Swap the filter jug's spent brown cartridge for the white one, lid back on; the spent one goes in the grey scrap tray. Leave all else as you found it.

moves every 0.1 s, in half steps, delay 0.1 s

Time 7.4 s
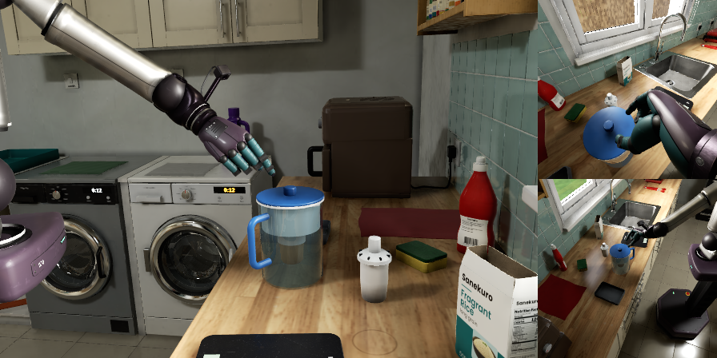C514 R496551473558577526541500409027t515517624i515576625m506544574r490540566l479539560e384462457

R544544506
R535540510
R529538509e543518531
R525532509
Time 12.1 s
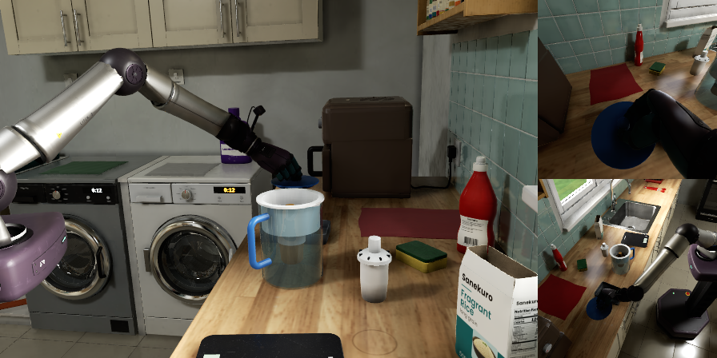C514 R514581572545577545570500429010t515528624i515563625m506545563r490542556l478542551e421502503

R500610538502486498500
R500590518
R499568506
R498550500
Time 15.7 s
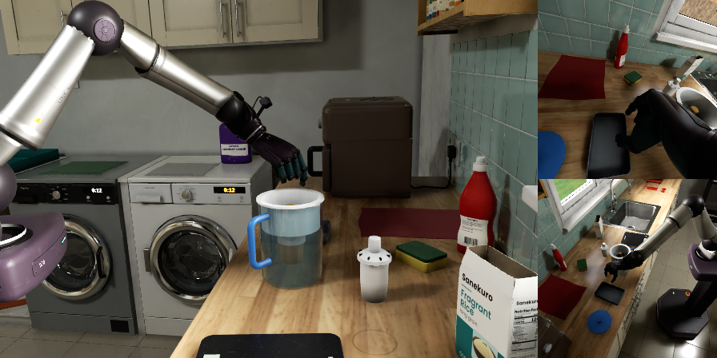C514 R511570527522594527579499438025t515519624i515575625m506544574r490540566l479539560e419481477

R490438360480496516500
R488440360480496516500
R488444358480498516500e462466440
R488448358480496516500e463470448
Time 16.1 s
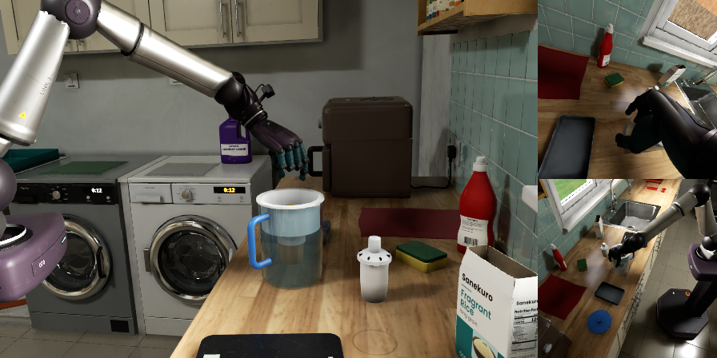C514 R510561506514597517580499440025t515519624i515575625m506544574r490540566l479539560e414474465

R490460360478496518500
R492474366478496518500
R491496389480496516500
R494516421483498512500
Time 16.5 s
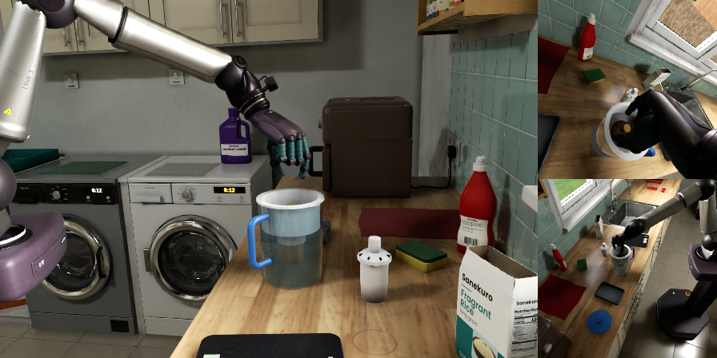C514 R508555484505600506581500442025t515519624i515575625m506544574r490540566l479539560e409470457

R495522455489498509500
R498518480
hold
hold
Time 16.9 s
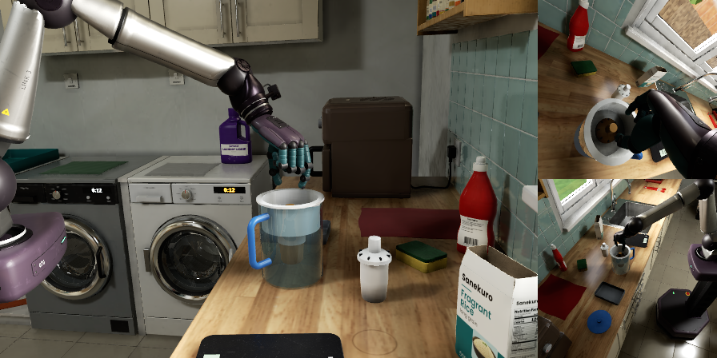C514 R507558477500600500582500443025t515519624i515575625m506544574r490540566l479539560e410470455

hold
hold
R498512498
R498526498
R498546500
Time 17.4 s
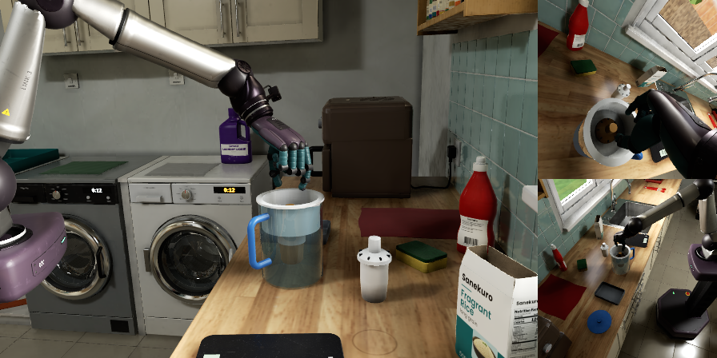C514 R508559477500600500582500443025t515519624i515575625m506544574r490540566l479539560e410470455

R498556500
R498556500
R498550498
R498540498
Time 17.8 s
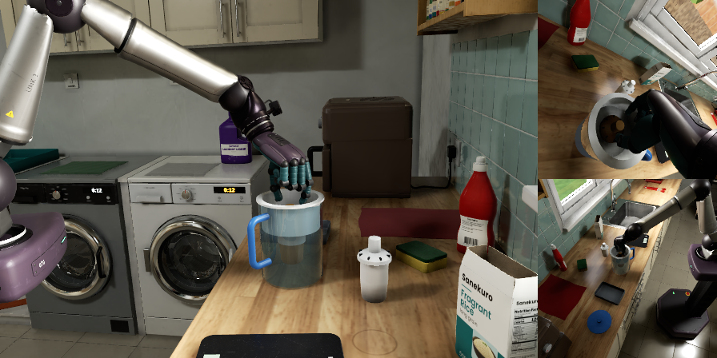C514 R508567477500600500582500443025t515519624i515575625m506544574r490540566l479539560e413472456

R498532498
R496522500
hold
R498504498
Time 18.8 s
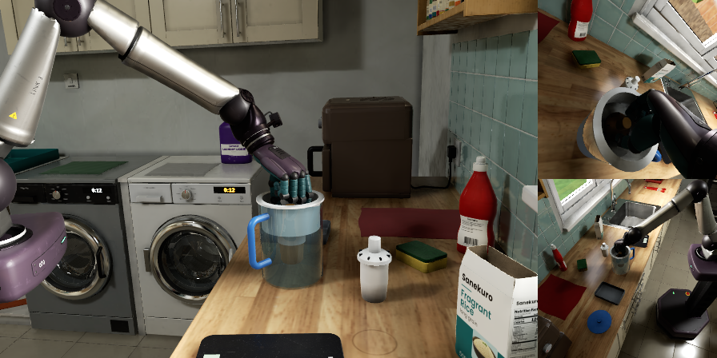C514 R508573477500600500582500443024t515520624i515574625m506544574r490540566l479539560e416474457

Rt500504500i500496500
Ri500496500
Rt500504500i500495500
Rt500504500i500495500
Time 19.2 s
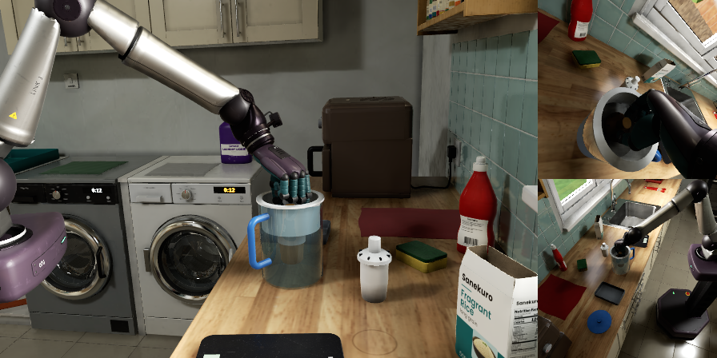C514 R508573477500600500582500443016t516525624i515569625m506544574r490540566l479539560e416474457

Ri500495500
Rt499504500i500495500
Rt499499500i500495500
Rt500504499i500495499
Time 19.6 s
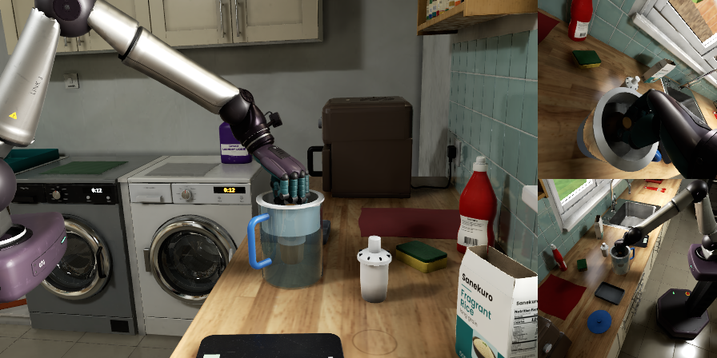C514 R508573477500600500582500443010t516528624i516564626m506544574r490540566l479539560e416474457

Rt501516495i502484494m500500497r500500498l500500498
Rt503528490i505475489r500500497l500500497
Rt503531488i505473487m500500497r500500497
R498488498t503532487i505473487m500500497r500500497l501500497
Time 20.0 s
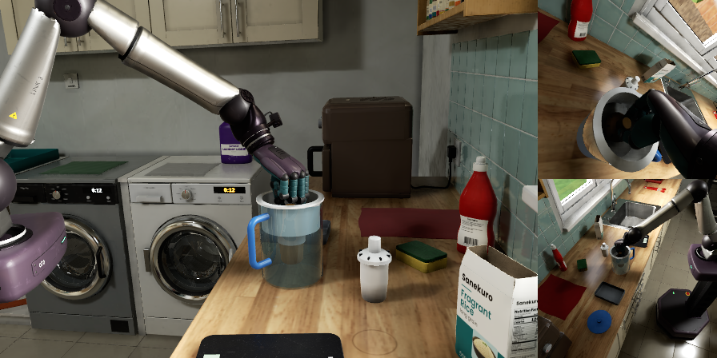C514 R508573477500600500582500443007t515530624i515560625m507544572r490540564l479539558e416474457

R498468498m500500497r500500497
R498442498i505472487m500500497r500500497l501501498
R498414498t505530488m500500497r500500497l500500498
R498396498e463478492
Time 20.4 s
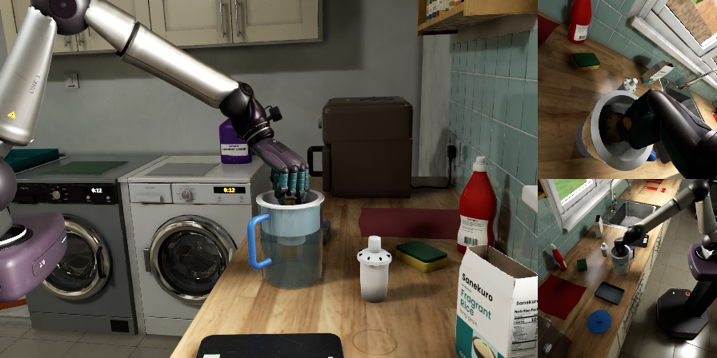C514 R508568477500600500582500443007t513531624i516560625m507544568r490540560l479540555e414473456

R498386498t507530488m500500497r500501497l500500498
R498376498500496500500
R498364498500492500500t506531487m500500497l500501498
R497356506500488500500
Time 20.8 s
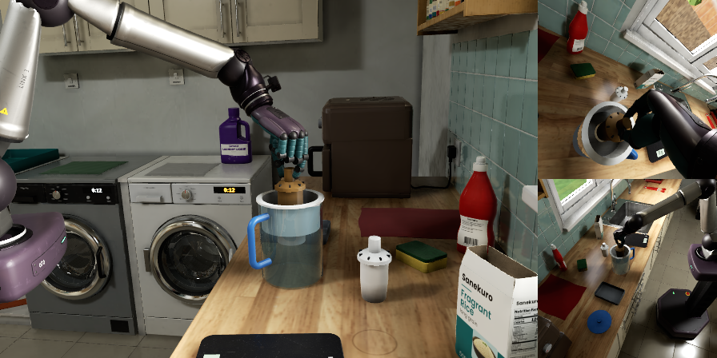C514 R508551477500600500583500444007t515530624i516560625m507544565r490541558l479540553e408469455

R500354522500484502500m500501498r499501499l500501499
R502380555500480502500
R507424591500478500500
R508474621500478500500r500502499l500501499
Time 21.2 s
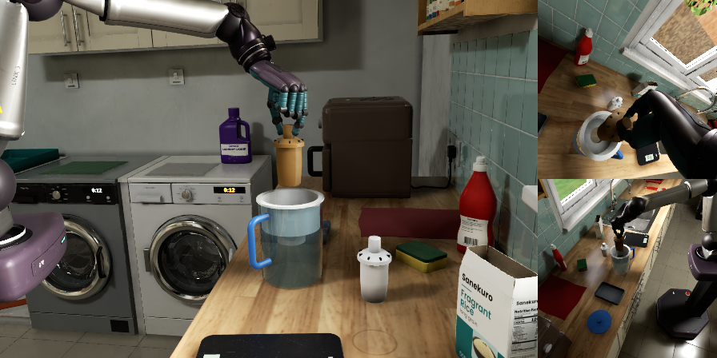C514 R508531481500600500587500451007t515530624i515560625m507545563r490542557l478541551e404467453

R510514638500482500500
R510538642500484500500e554534558
R509550644500484500500e556540566
R510558642500484500500
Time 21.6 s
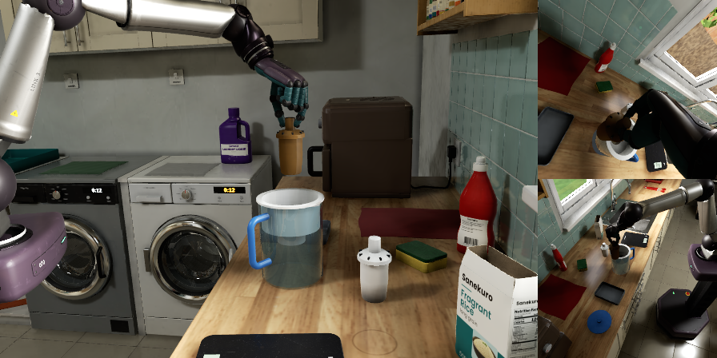C514 R510532502499600500591500460007t515530624i515560625m507545563r490543556l478542551e410471458

R508564638500484498500
R507580625502484498500
R507598609502482498500
R506612583502482500500
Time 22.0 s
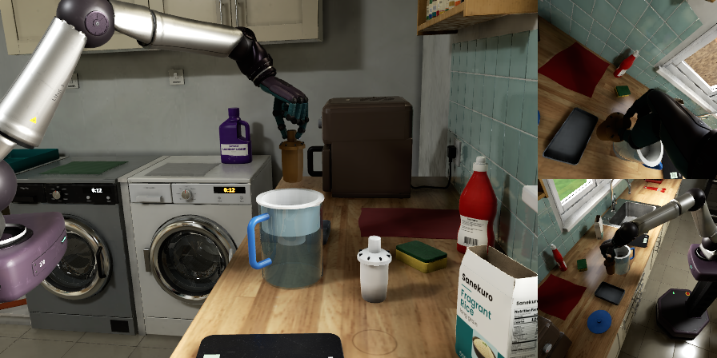C514 R512543523499600499595500468007t515530624i515560625m507545563r490543556l478542551e419478469

R502622555502484500500
R499612530500486500500
R497592514e516522518
R498562504500494498500
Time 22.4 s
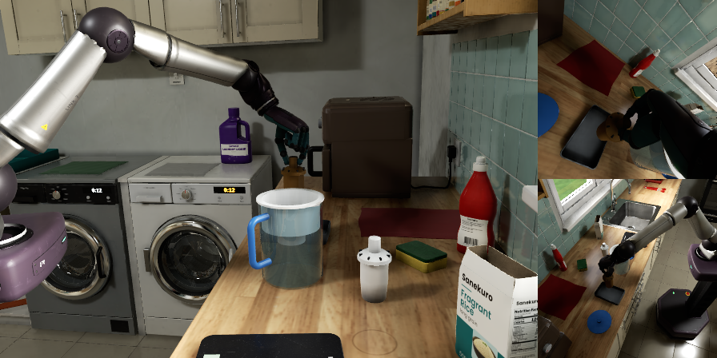C514 R513559532499600499597501475007t515530624i515560625m507545563r490543556l478542551e425485475

R498532500502496498500
R498514498
hold
hold
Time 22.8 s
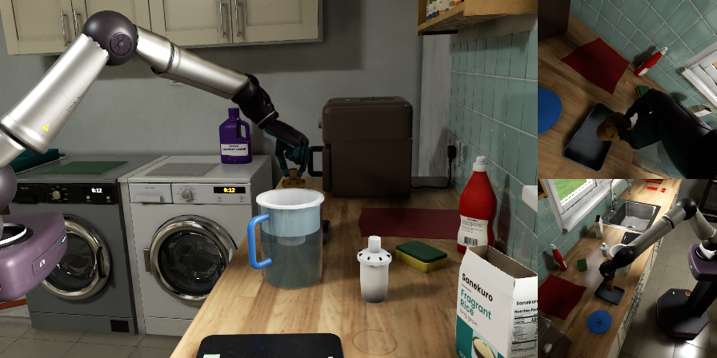C514 R512567533500600500598500478007t515530624i515560625m507545563r490543556l478542551e426486476

hold
R498510502
R497526506
R497546508
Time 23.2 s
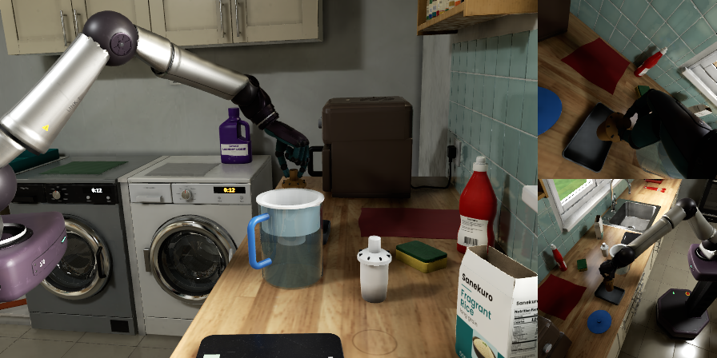C514 R513568533500600500598500478007t515530624i515560625m507545563r490543556l478542551e426486476

R499558506
R498554504
R498546500t506531487
R498534500
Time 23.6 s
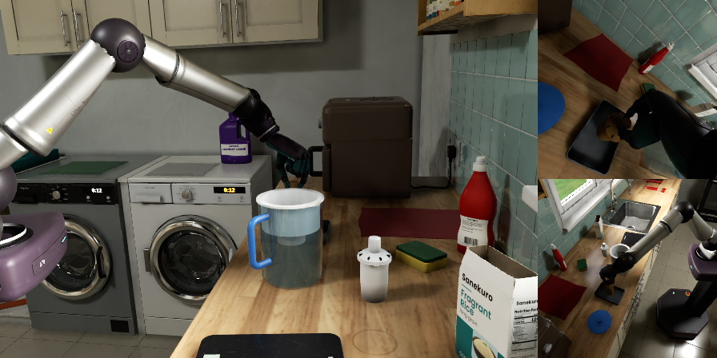C514 R513576534500600500598500478007t515530624i515560625m507545563r490543556l478542551e428489478

R498526498
R498518498
hold
hold
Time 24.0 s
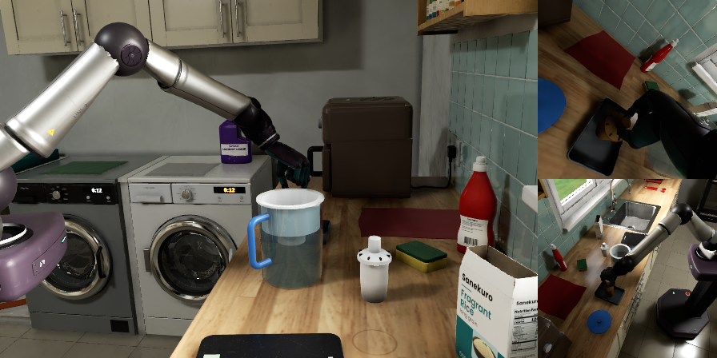C514 R513581534500600500598500478007t517530624i515560625m507545563r490543556l478542551e429491479

hold
Rt501516495i502485495
Rt499500500i500499500
Rt500498500i500502500
Rt500496500i500504500
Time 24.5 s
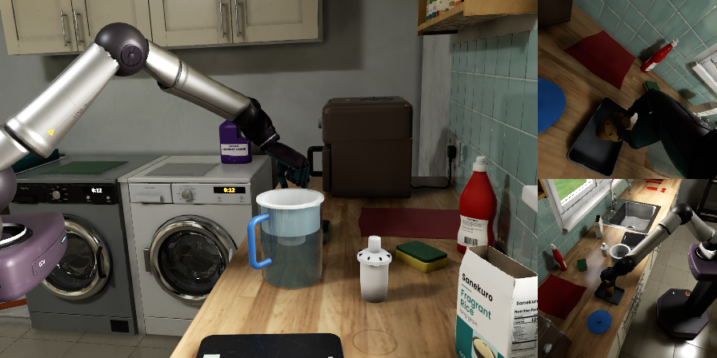C514 R513581534500600500598500478009t517529624i515562626m507545563r490543556l478542551e429491479

Rt500491500i500510500m500500502r500499502l500499501
Rt499488500i500513500m500500504r500496504l501497503
Rt498493500i500509500m500500506r500499505l500499504
Rm499500506r500499503l500499503
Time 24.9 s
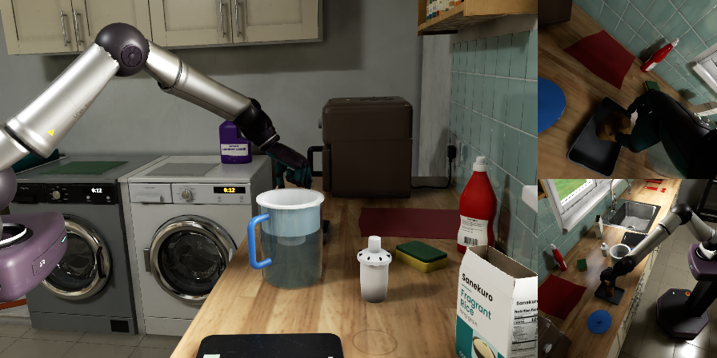C514 R513581534500600500598500478025t517519624i515573626m507545566r490541559l478540553e429491479

Rm499500505r500501505l501499506
Rt499501500m500499505
R498488498
R498470498r500500502
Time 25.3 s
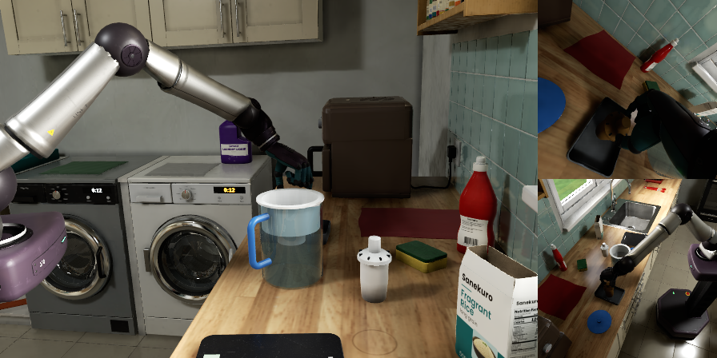C514 R513581534500600500598500478026t515518624i515575626m506544573r490541564l479539559e429491479

R499444492504504498500r500499501
R504420478511512495500r500499501
R513414451519520492500e468454462
R525422416525528489500
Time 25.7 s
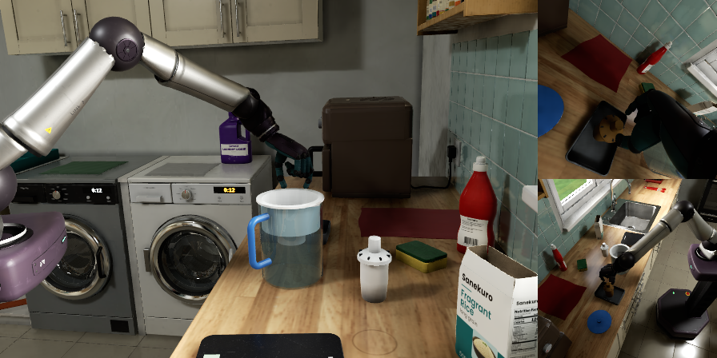C514 R513573533501600503597500475025t515519624i515575626m507544574r490540566l479539559e428489477

R534440387532532485500
R540458365534536485500
R545470356532536485500
R545478352529534487500
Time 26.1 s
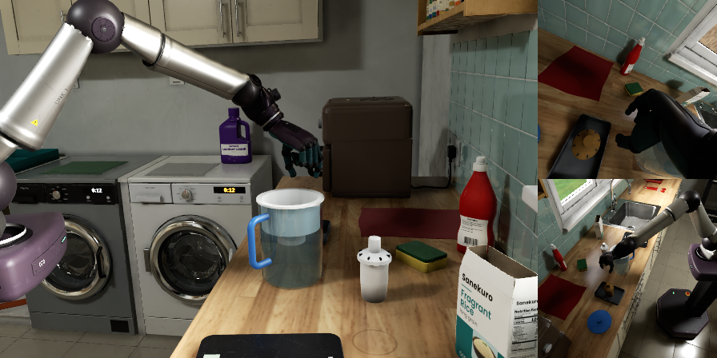C514 R519564518510598518591498459025t515519624i515575626m507544574r490540566l479539559e423481468

R547482352525530489500
R548484350519528492500e493490447
R550482350510526497500e503498452
R549484352500522504500e515508455
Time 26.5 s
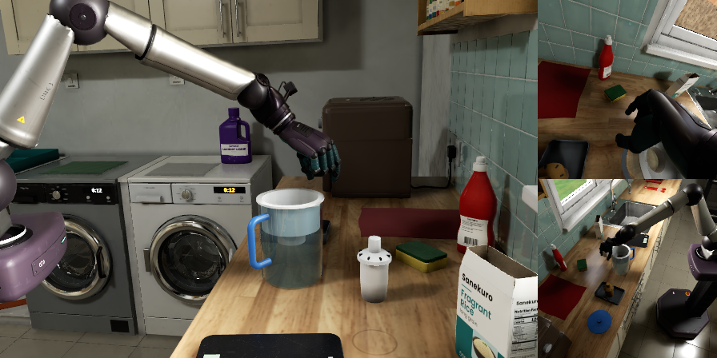C514 R527561496519594528583499444025t515519624i515575626m507544574r490540566l479539559e420477458

R551482354491518509500e527518455
R553484357484516514500e537528458
R553490359480514518500e548538465
R555500359476514522500e557550472
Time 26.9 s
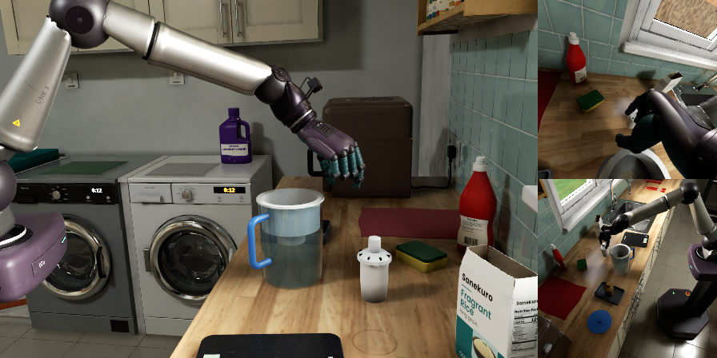C514 R535559473517596522577501436025t515519624i515575626m507544574r490540566l479539559e423479451

R550524370473514523500e566562485
R542550390471514525500
R530566421476512522500
R517566453480510516500
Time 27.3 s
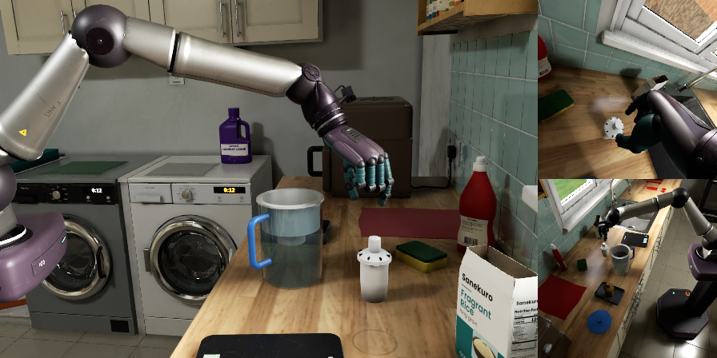C514 R543563454506600508572501431025t515519624i515575626m507544574r490540566l479539559e432487448

R506550477487506511500
R501530492
hold
hold
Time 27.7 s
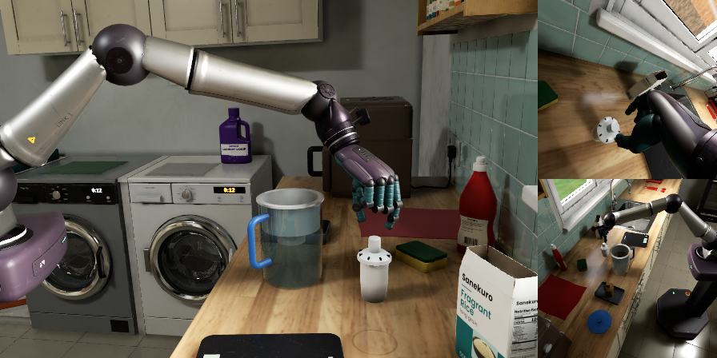C514 R544571449500600500570501428025t515519624i515575626m507544574r490540566l479539559e439495449

hold
hold
hold
R498514500
R498530500
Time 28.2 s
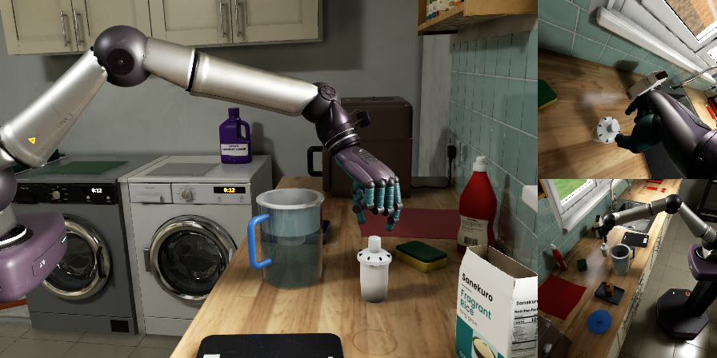C514 R544571449500600500570500428025t515519624i515575626m507544574r490540566l479539559e439495450

R498544500
R498546500
R498544500
R498538500
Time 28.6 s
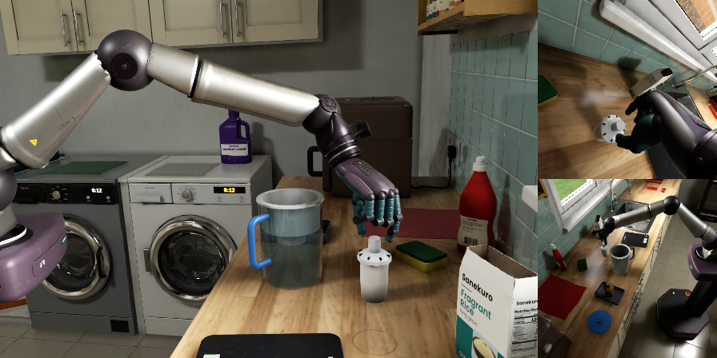C514 R545578449499600500570500428025t515519624i515575626m507544574r490540566l479539559e440497450

R498526500
hold
hold
hold
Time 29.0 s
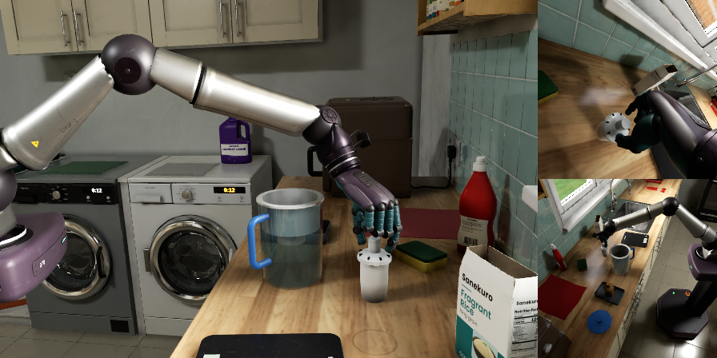C514 R545582449500600500570500428025t515519624i515575626m507544574r490540566l479539559e442499450

hold
Rt500505500i500495500
hold
Ri500495500
Rt500504500i500495500
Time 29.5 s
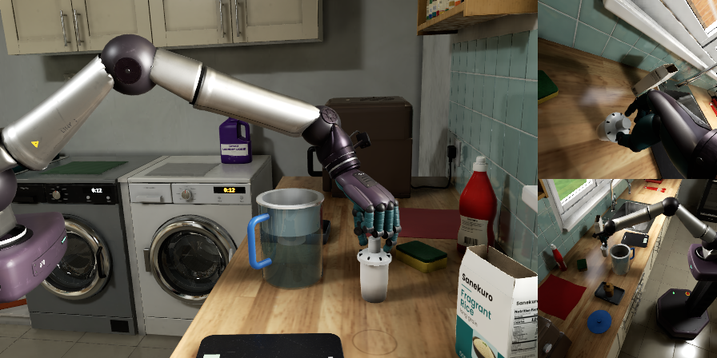C514 R545582450500600500570500428019t515523624i515571626m507544574r490540566l479539559e442499450

Rt500504500i500495500
Rt500504500i500495500
Rt500504500i500495500
Rt500504500i500495500
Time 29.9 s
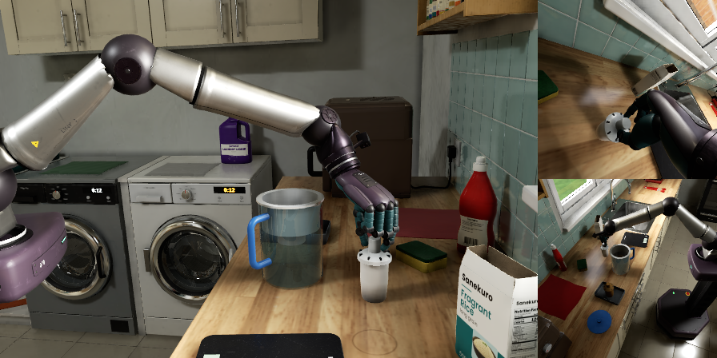C514 R545582450500600500570500428013t515527624i516565626m507544574r490540566l479539559e442499450

Rt500505500i500494500
Rt500501500i500498500
Rt501511497i502488496m500500499r500500499l500501499
Rt502523492i504478491m500500497r500500497l500500498
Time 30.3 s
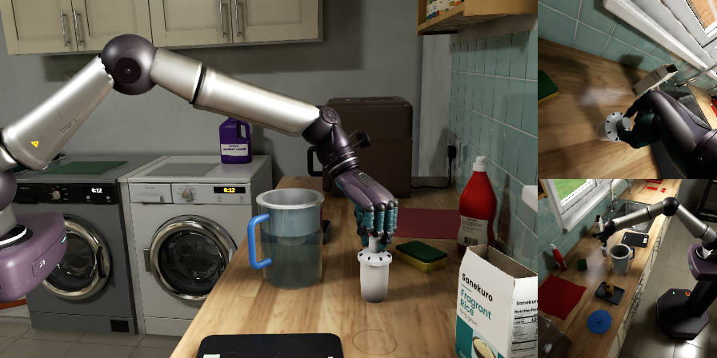C514 R545582450500600500570500428010t515528625i515562626m507544574r490540566l479539559e442499450

R498496498t503531487i505471486l501500497
R498480498i505472486m500500497r500500497l501500497
R498458500t504531487i505470485m500500497r500500497
R498426500500498500500m500500497r500500497l500500498
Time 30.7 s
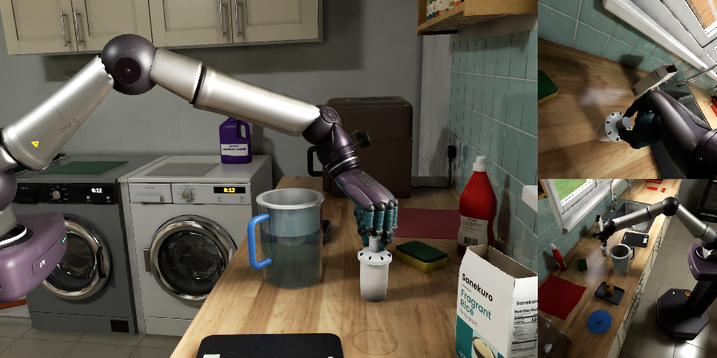C514 R545581450500600500570500428006t515531624i516561625m507544570r490540562l479539556e442499450

R496398500500496500500m500500497r500500497l500500498e478470498
R496374500500494500500e474466497
R492360501500492500500i506471486m500500497r500501497l500501498e470462497
R487350507500490500500e468460497
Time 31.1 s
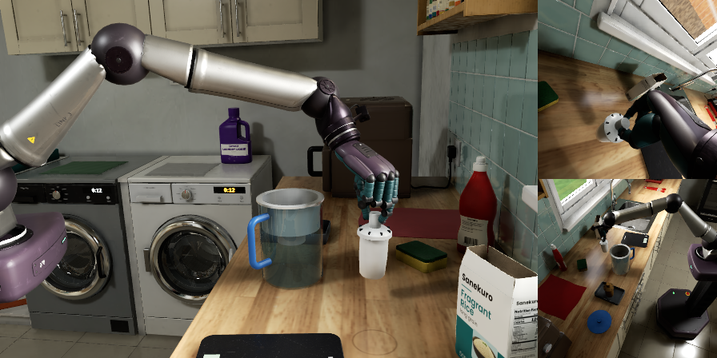C514 R545566450500600500571500430007t515530624i516560625m507544567r490540559l479539554e438494449

R476350514500490500500m500500497l500501498e464458498
R461354526500488500500e454450501
R444368538500488500500m500501498r499501499l500501499
R420392556500488500500
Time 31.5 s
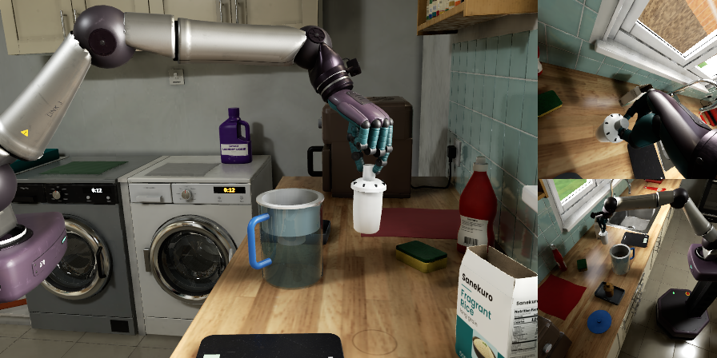C514 R542546451500600500574500433007t515530624i515560625m507544564r490541557l479540552e433487449

R400422570500488500500
R387456581500488500500r500502499l500501500
R381482584500490500500
R383500582500490502500
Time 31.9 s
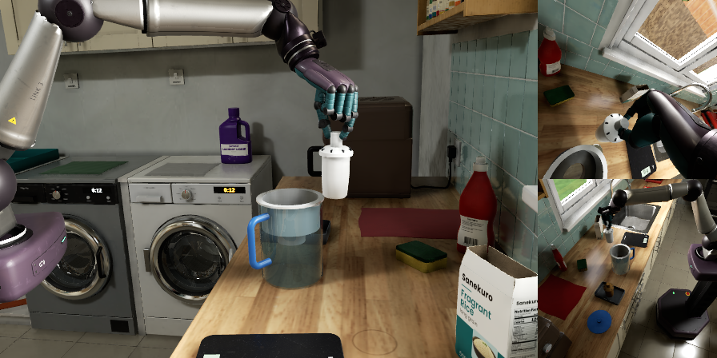C514 R529532461500600500578500438007t515530624i515560625m507545563r490542556l478541551e420476450

R392510577500492502500
R413514561500494502500
R435516544
R461512524502496500500
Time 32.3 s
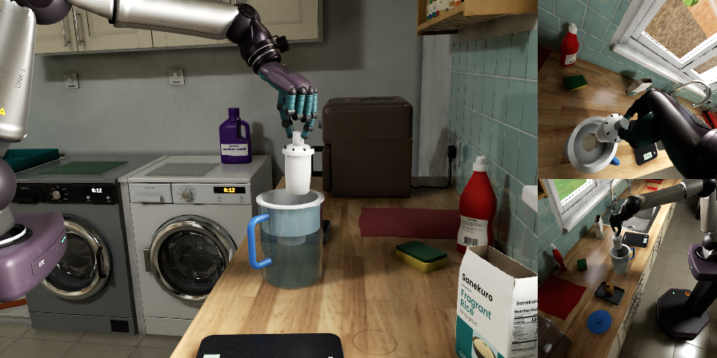C514 R511533474500600499581500442007t515530624i515560625m507545563r490543556l478542551e408469451

hold
hold
R496500498500500502500
hold
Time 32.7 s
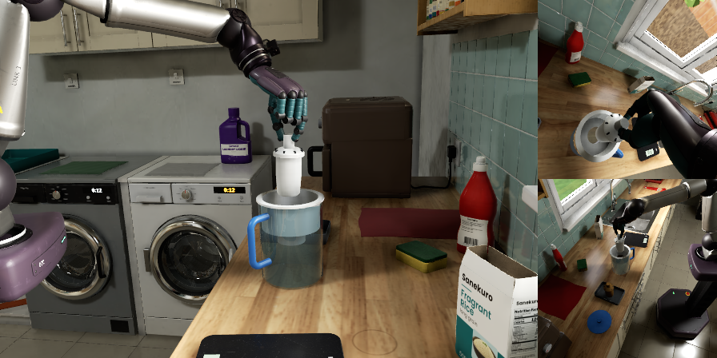C514 R508535477500600500582500443007t515530624i515560625m507545563r490543556l478542551e404467452

hold
R498498498500500500500
R498502498
R498514500500500498500
R500532500498500496500
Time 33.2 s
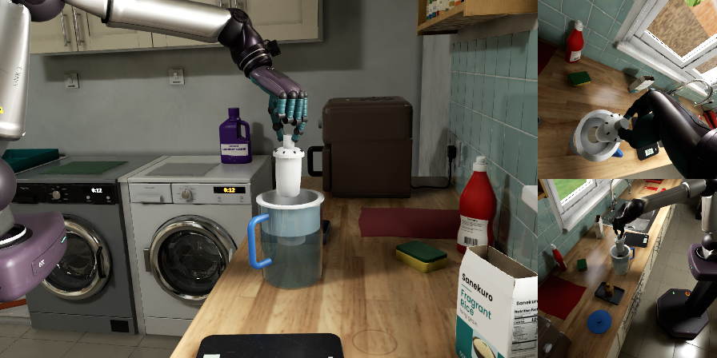C514 R508535477499600500582500443007t515530624i515560625m507545563r490543556l478542551e405468452

R500552500
R500566498
R498572498e515508512
R498568498
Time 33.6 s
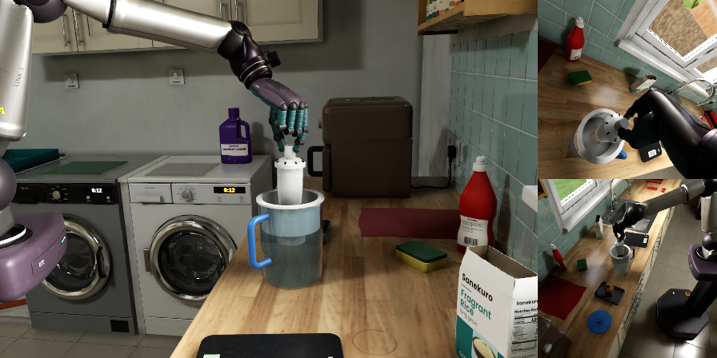C514 R508542477501600499582499443007t515530624i515560625m507545563r490543556l478542551e406468452

R496558500
R496548498
R496540498
R498536498
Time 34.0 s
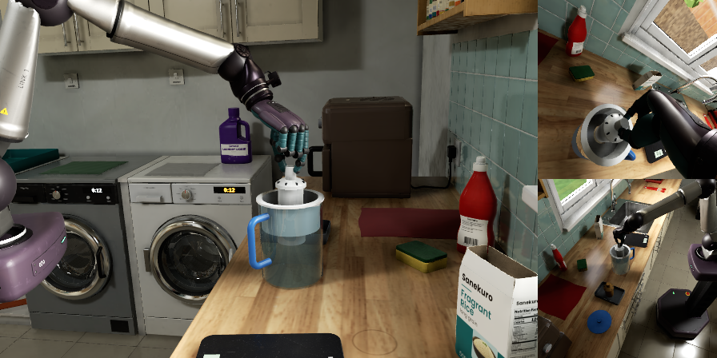C514 R508552477501600499582499443007t515530624i515560625m507545563r490543556l478542551e408469454

R498542498
R498552498
R498566498
R498570498
